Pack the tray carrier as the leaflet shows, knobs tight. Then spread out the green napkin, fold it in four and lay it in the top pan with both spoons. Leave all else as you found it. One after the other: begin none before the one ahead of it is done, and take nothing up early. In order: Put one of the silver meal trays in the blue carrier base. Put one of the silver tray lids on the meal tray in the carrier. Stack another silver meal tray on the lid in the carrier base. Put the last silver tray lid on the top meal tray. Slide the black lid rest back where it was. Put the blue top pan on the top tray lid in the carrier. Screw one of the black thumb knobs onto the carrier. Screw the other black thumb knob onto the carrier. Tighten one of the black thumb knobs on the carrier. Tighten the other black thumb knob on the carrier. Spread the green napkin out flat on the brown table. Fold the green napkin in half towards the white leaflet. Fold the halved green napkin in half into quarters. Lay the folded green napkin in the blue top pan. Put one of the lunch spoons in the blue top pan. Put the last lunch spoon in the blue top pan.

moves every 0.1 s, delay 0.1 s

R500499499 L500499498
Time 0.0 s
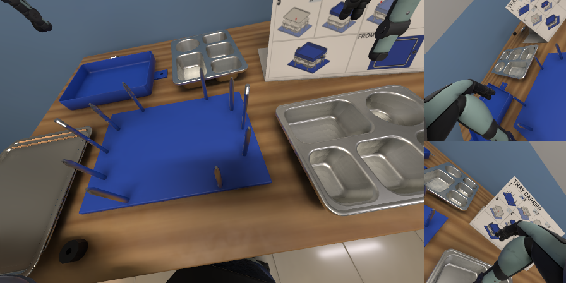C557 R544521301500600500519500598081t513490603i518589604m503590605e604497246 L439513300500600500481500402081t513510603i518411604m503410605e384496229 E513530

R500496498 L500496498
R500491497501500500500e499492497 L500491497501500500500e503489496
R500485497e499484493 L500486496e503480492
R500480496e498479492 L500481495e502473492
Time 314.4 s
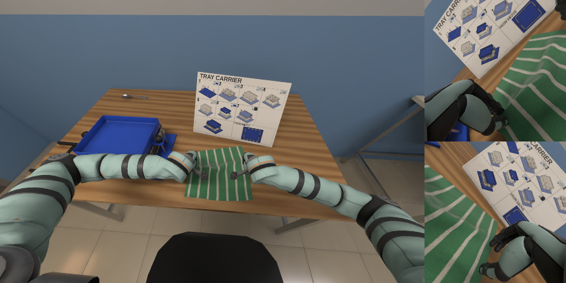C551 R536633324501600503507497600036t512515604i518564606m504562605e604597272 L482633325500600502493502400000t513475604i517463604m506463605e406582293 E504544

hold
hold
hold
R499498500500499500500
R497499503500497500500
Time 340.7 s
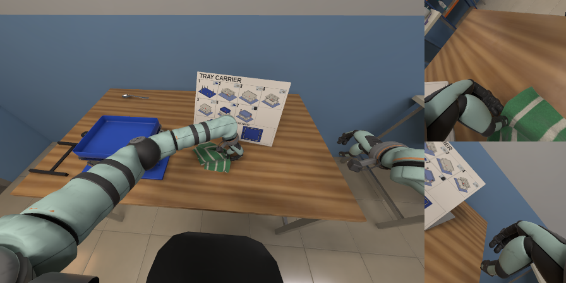C551 R606592320509594533524466591024t513521605i518558605m503558605e636570221 L523641340468595504406468511018t513478604i518448605m504446605e454580305 E504544

L501498499500500498500t500503501i500492500
L501498499500500498500m500497500
L501499499500500498500
L501499498500500498500
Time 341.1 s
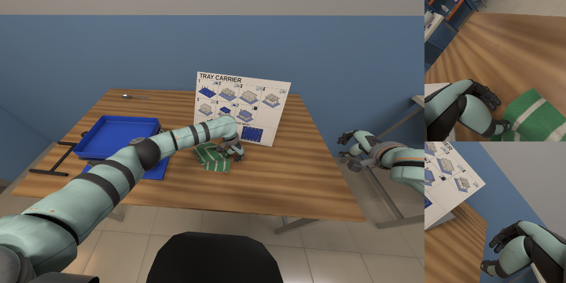C551 R606592320509594533524466591024t513521605i518558605m503558605e636570221 L524641340470595504405470511028t513481605i518441605m504440605e454581305 E504544

L501498498500500498500
L501498499499500498500i500499501
L501498499499500497500
L501494499500500496500
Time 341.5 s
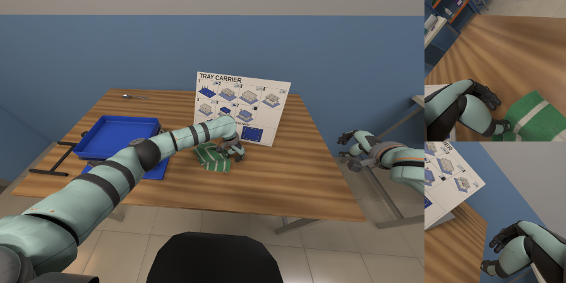C551 R606592320509594533524466591024t513521605i518558605m503558605e636570221 L525641339474596503404474512028t513481605i518440606m504440605e453582305 E504544

L500490499500500495500
L500484499499500493500
L500479499499500492500t500502500i500498500m500498501
L499478499499500492500t500508500i500493500m500492501
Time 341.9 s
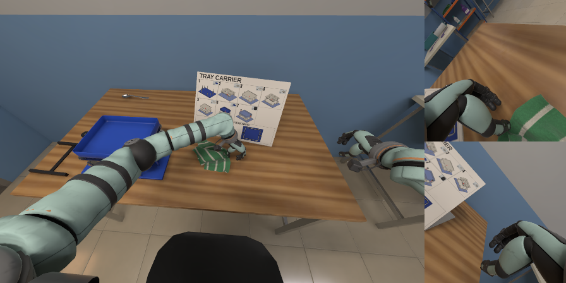C551 R606592320509594533524466591024t513521605i518558605m503558605e636570221 L526635339483599502402483512029t513481605i518440606m504440605e449582305 E504544

L500478499499500491500t500509500i500492500m500491500
L501475499499500491500
L501472499499500492500
L501476499499500494500
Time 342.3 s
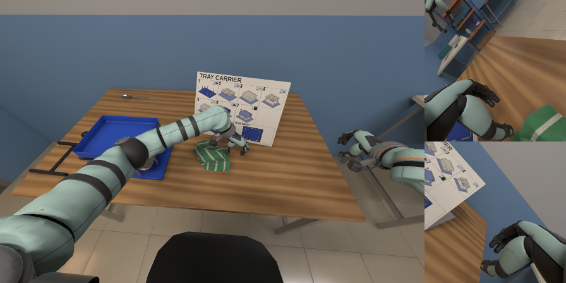C551 R606592320509594533524466591024t513521605i518558605m503558605e636570221 L527624339496600501401496512045t513490605i518432606m504431605e444580306 E504544

L501483498499500496500
L500490499
hold
L499499499
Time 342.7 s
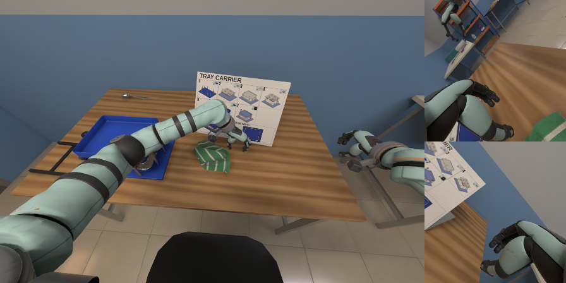C551 R606592320509594533524466591024t513521605i518558605m503558605e636570221 L527620339500600500401500512046t513490605i518432606m504431605e443579306 E504544

hold
R498498499t500497500i500503500m500503500 L498499499t500497500i500503500m500503500
R494500500499499500500t500496500i500504500m500504500 L494498499500497499500t500494500i500505500m500505500
R488501502498497500500 L489497500500495499500i500506500m500505500
R477504506497493499500 L480496501500491500500t500495500m500505500
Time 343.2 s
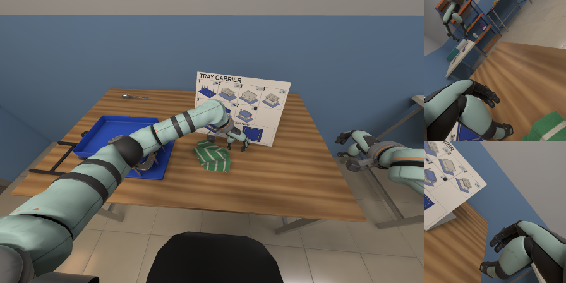C551 R605593320508594532523467592030t512518605i518561605m503561605e636570222 L526620339500600500400500509039t513487605i518435606m504434605e441580306 E504544

R466507510496489499500 L472495503500486500500t500495499i500505499m500502500
R459508512495487500500e496509534 L467495503500484500500t500499500i500501500m500502500
R455510513494486500500e492515539 L464494503500483500500
R453510514493485499500e489517542 L463494503500482500500t500501500
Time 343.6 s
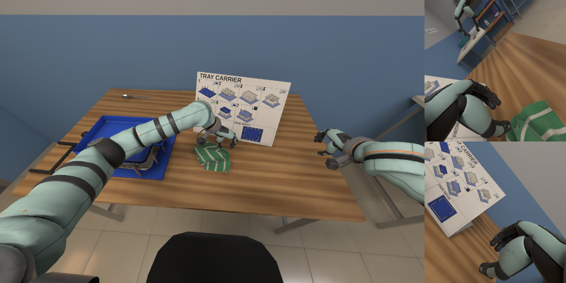C551 R587598325504597526504474597032t512517605i518562605m503562605e635573237 L512618341500600501401500484032t513483605i518439606m504438605e425580303 E504544

R453510513493485499500 L463494503500482500500
R453510513494485500500 L463494503499482500500
R453511513494485500500 L464494503499482500500
R454511514494485500500 L464494503500482500500
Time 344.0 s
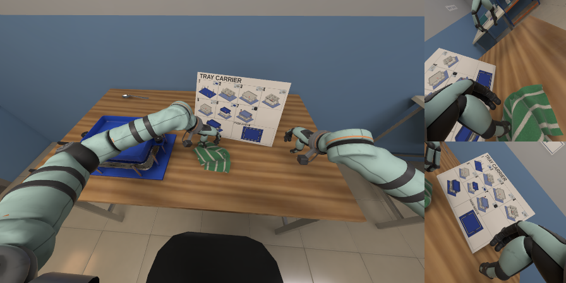C551 R567604331501599516482484597032t512517605i518562605m503562605e627580255 L496616342500600500409500457032t513483604i518439606m504438605e410578298 E504544

R454510514494485500500 L463494503500482500500
R454510513493485499500 L464494504500482500500
R454510513494486499500 L464494503500483500500
R458509512495487500500 L466495503500484501500
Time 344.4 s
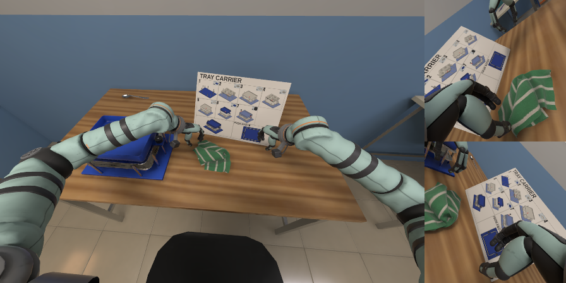C551 R547609337500600506460495592032t512517605i518562605m503562605e615584272 L480614344501600500425501434032t513483604i518439606m504438605e399575291 E504544

R464508510495488500500 L470495503500485501500
R474506507496492500500 L479496501500489500500
R484503504498495500500 L488496500500493500500
R493500501 L495497500
